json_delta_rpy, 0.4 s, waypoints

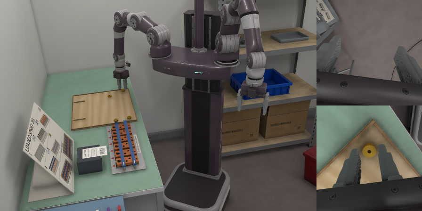R -99 -554 41, 0 1 -100, -7 100 1, 33. L 374 383 293, 0 0 -100, 0 100 0, 94. Base. Camera 1686 585 1031, -79 -39 -48, -42 91 -5

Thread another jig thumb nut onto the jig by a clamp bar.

{"right": {"position": {"x": 0.1, "y": 0.1, "z": -18.2}}, "left": {"position": {"x": 0.1, "y": 0.0, "z": 0.0}}, "base": {"forward": -0.1, "left": 0.0, "turn_left": 0.0}}
